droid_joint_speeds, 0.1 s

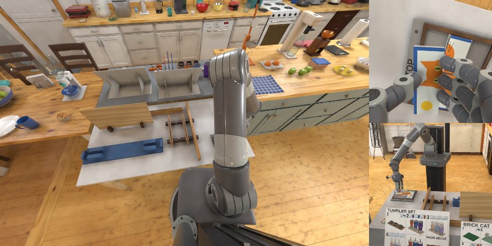R joints -13 45 -44 119 40 45 79, 481 -192 114, -1 0 -100, -93 -37 0, 23, tips 0 -25 176, 30 21 178, 0 21 178, -30 21 178. Torso joints 783. Base. Camera 11 159 900, 56 2 -83, 3 -100 0

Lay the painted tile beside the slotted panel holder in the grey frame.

[0.20, 0.38, 0.13, -0.14, 0.43, -0.13, 0.19, 0.94, 0.000, 0.000, 0.000, 0.000, 0.000, 0.000, 0.000, 0.000, 0.000, 0.000, 0.000, 0.000, 0.001, 0.000, 0.000, 0.00]
